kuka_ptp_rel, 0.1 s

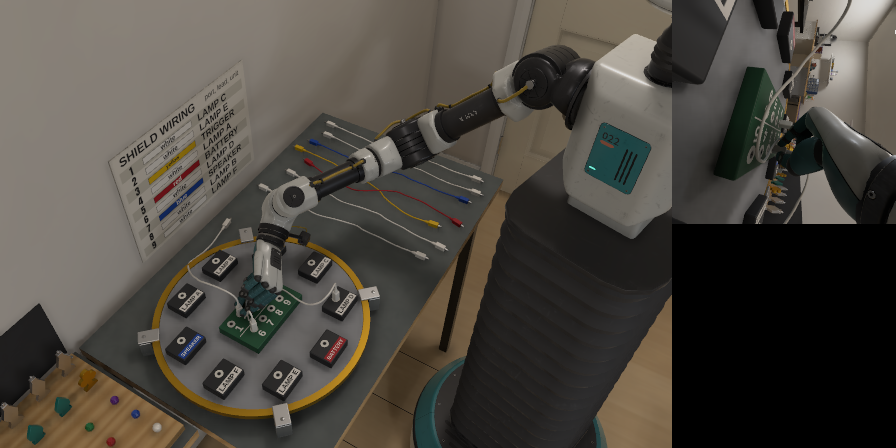R joints 11 42 75 94 -45 -125, 548 -445 78, 79 -18 -59, 26 96 6, 0, tips 11 38 123, 16 58 126, 7 45 63, -10 43 56, -22 42 51. Torso joints 433. Base. Camera 955 246 1142, -48 -49 -72, -72 70 0

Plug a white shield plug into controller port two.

PTP_REL {A1 -0.08, A2 0.02, A3 0.15, A4 -0.07, A5 0.06, A6 0.12}
SET_thumb({thumb_x -2.0, thumb_y -14.1, thumb_z 5.1})
SET_index({index_x -3.0, index_y 15.9, index_z 6.0})
SET_middle({middle_x 0.0, middle_y -1.0, middle_z 2.0})
SET_ring({ring_x 0.0, ring_y -1.0, ring_z 4.0})
SET_little({little_x 0.0, little_y 0.0, little_z 2.0})
